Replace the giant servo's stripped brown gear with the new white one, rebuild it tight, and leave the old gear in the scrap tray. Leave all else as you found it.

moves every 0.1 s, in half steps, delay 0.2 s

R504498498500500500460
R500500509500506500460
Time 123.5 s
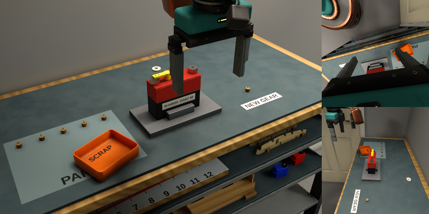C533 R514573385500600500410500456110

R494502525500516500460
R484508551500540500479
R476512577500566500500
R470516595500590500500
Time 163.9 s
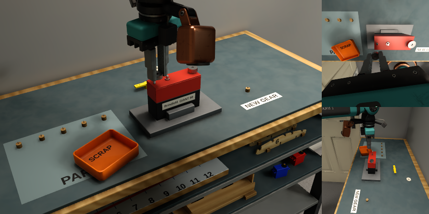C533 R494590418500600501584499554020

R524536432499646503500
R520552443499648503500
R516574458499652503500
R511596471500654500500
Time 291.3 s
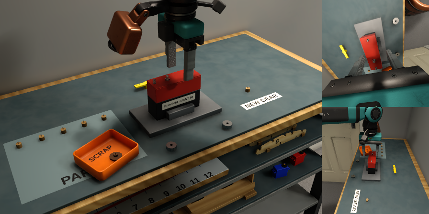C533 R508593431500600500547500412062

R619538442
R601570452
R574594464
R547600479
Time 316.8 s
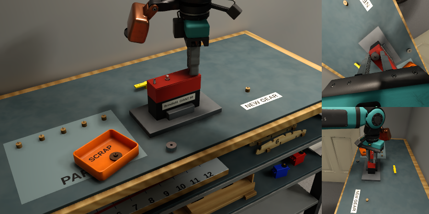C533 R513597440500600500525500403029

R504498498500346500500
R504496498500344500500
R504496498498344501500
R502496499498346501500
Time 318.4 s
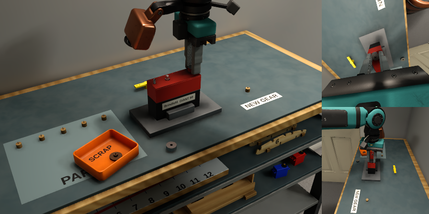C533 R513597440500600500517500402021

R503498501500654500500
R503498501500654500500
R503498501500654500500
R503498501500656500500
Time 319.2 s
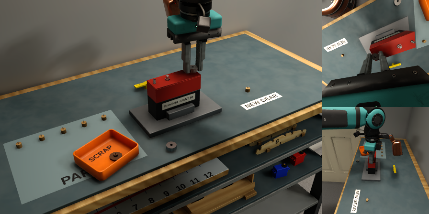C533 R513597440499600500401499487021

R504498500500654500500
R504498500501654497500
R504498500501654497500
R504498500499654498500
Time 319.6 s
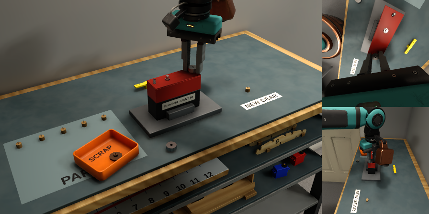C533 R513597440499600500422500563021

R504498500499656498500
R504498500500656500500
R504498500500642500500
R504498498500600500500
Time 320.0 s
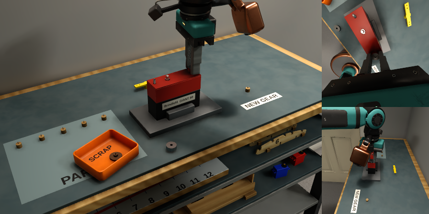C533 R513597440500600500492500600021

R504498498500556500500
R504498500500524500500
hold
hold
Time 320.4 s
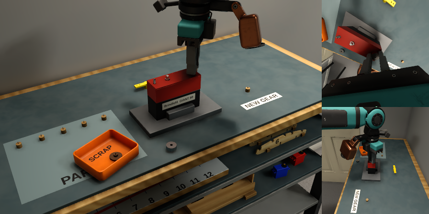C533 R513597440500600500535500594021

hold
hold
R502496499500500500500
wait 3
R504498498500456500510
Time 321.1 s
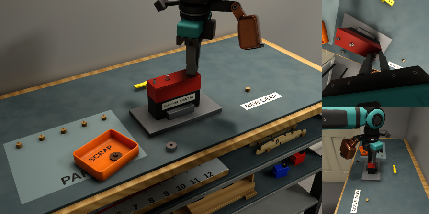C533 R513597440500600500536500593021

R504498500500412500508
R504498500500374500500
R502496499500356500500
R502496499500350500500
R502496499500346500500
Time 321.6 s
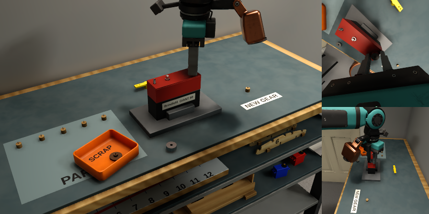C533 R513597440500600500495500600029

R504496498500346500500
R504496498501346502500
R504496498501346502500
R502498499501346502500
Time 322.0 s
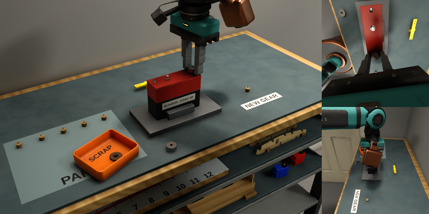C533 R513597440500600499425501566029

R502498499501346502500
R502498499501346502500
R502496499501346502500
R504496498501344502500
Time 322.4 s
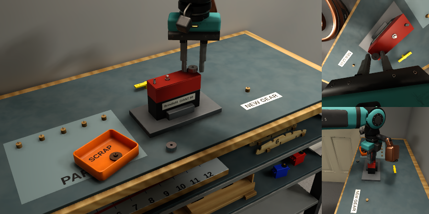C533 R513597440500600500400500492029

R504496498501344502500
R504496498500346500500
R502496499500346500500
R502496499500346500500
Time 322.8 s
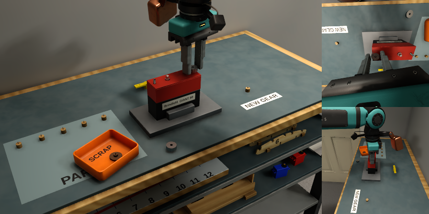C533 R513597440500600500438500422029

R502498499498346501500
R504498500498346501500
R504498500498346501500
R503496501498346501500
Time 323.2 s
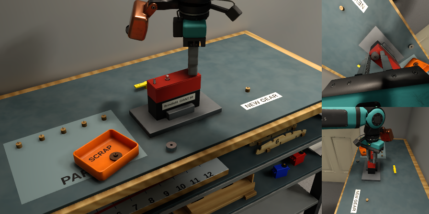C533 R513597440500600500513500401029

R502496499500346500500
R502496499500346500500
R502496499500346500500
R502496499500346500500
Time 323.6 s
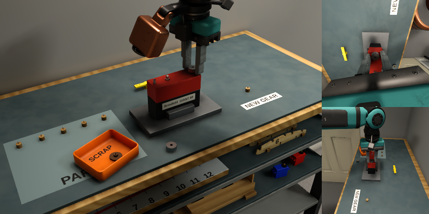C533 R513597440500600500581500441029

R502496499498346501500
R502498499500344500500
R504498498500362500500
R504498498500404500500
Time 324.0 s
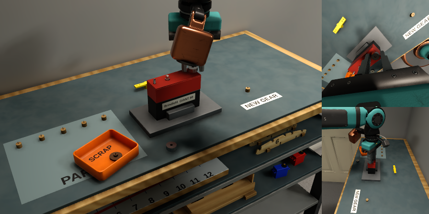C533 R513597440500600500598500517029

R504496498500446500500
hold
hold
hold
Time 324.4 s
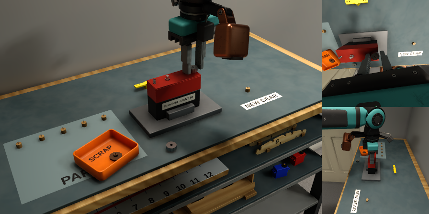C533 R513597440500600500577500564029

hold
hold
R502498499500546500471
R502498499500592500500
R502498499500630500500
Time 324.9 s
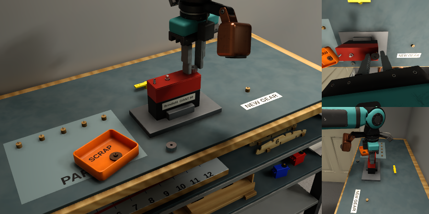C533 R513597440500600500576500565028

R502498499500646500500
R502498499500652500500
R502498499500654500500
R502498499500654500500
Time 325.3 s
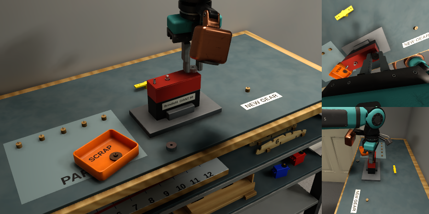C533 R513597440500600500600500508020

R503498501500654500500
R504498500500654500500
R504498500500654500500
R504498498500654500500
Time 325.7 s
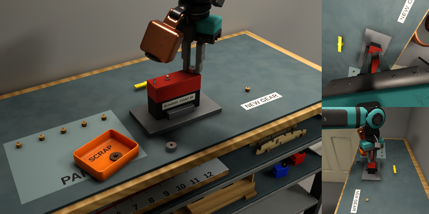C533 R513597440500600500574500433020

R504498498500654500500
R504498498500654500500
R504498498500654500500
R504498498500654500500
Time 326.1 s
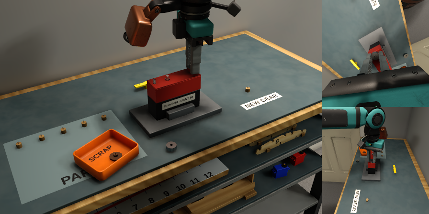C533 R513597440500600500503500400020

R504498498500640500500
R504498498500620500500
R504498498500600500500
R504498498500586500500
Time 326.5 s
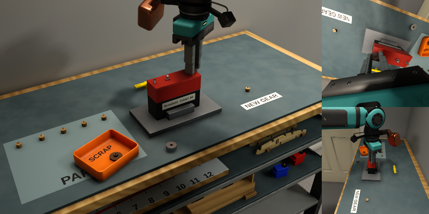C533 R513597440500600500432500427020

R504498498500580500500
R504498498500578500500
R504498498500578500500
R504498498500578500500
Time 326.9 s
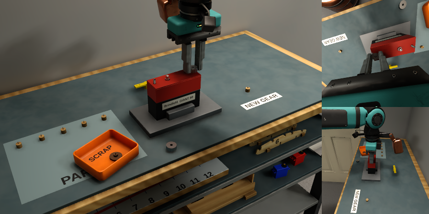C533 R513597440500600500406500465020

R504498498500578500500
R504498498500578500500
R504498498500578500500
R502498499500578500500
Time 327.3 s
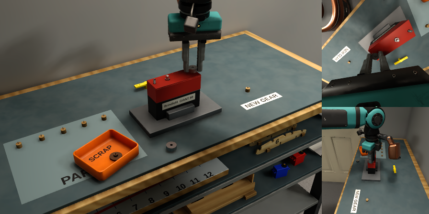C533 R513597440500600500400500506020

R502498499500578500500
R502498499500578500500
R502498499500578500500
R502498499500578500500
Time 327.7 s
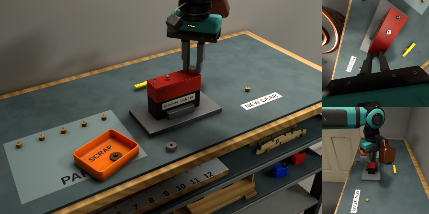C533 R513597440500600500411500545020

R502498499500578500500
R502498499500578500500
R502498499500570500500
R502498499498556501500
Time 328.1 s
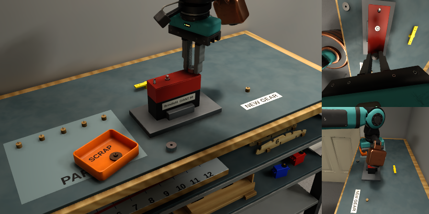C533 R513597440500600500436500576020

R502498499498542501500
R504498500500534500500
R504498500500530500500
R504498498500528500500
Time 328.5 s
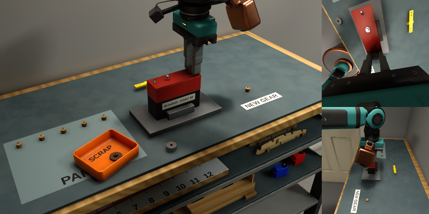C533 R513597440500600500460500592021

R502498499500526500500
R502498499500526500500
R502498499500526500500
R502498499500526500500
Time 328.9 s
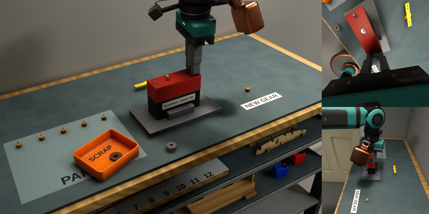C533 R513597440500600500474500597020

R502498499500526500500
R502498499500526500500
R502498499500536500500
R504498498500550500500
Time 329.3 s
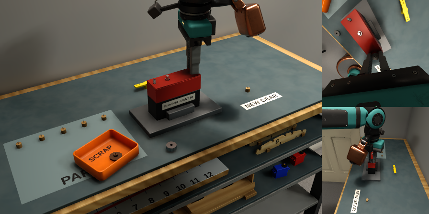C533 R513597440500600500487500599020

R504498498500564500500
R504498498500574500500
R504498498500564500500
R502496499500482500500
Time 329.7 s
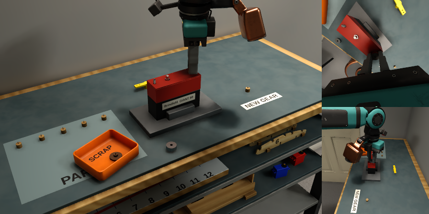C533 R513597440500600500512500599019

hold
hold
hold
hold
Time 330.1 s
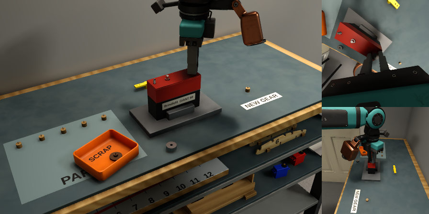C533 R513597440500600500515500599019

R504496498500496500510
R504496498500496500509
hold
R502498499
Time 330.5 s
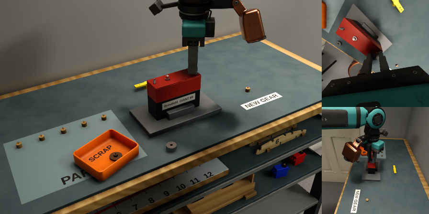C533 R513597440501600500510500599029

R501490497
R500476496
R496464477501488502500
R486460449501464502500
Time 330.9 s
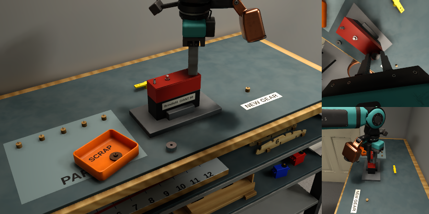C533 R513596440501600500509500600028

R478466422500430500500
R473476411500394500500
R475486415500368500506
R478492422498352501500
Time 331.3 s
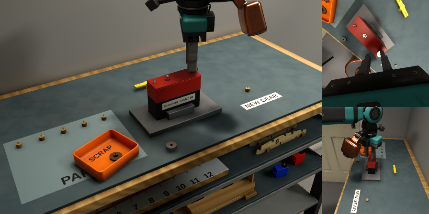C533 R511591433500600500489500599028

R480496428498344501500
R480498432498342501500
R482500436500342500500
R484504439500342500500
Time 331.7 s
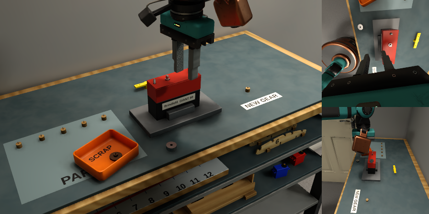C533 R507590421501600500423501564034

R484508441500342500500
R485514443498340501500
R484522446498340501500
R487530451498340501500
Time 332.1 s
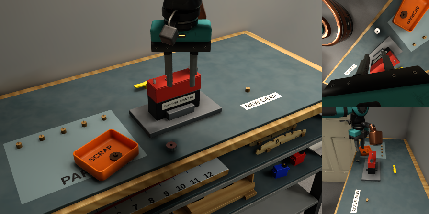C533 R504592412501600500401501487034

R489540457498342501500
R491550465498342501500
R493558470498342501500
R495568478498342501500
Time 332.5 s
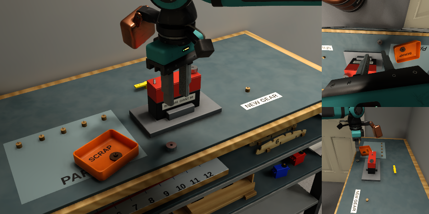C533 R501597405501600500443501418034

R499572487498352501500
R501570493498374501500
R501558497498408501500
R502540499498444501500
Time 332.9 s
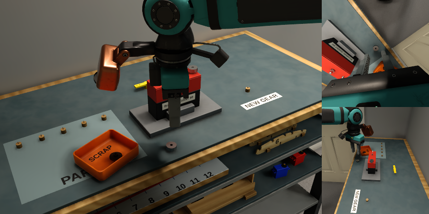C533 R500607401501600501520500402034

R502522499
hold
hold
hold
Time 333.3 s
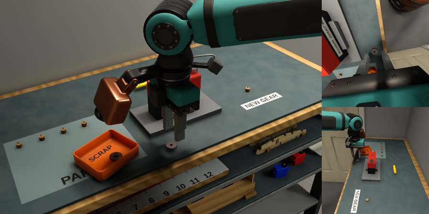C533 R500614401501600500550500413034

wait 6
R500514500501500502500
R496532502
R495546502
R496548502
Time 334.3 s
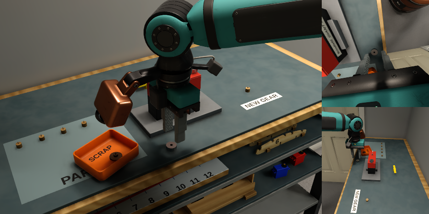C533 R500615401500600500551500414034

R500538500
R502524499
hold
hold
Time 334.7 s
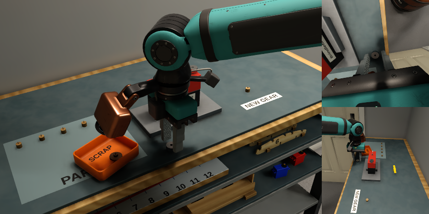C533 R499622402500600500551500414034

hold
R504498498500500500481
hold
hold
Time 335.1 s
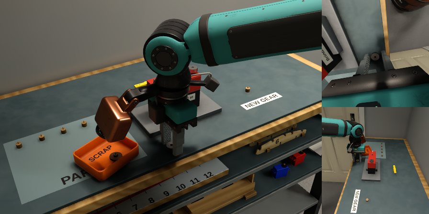C533 R499623402500600500551500414034

hold
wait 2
R502480499
R502462499
R502428499
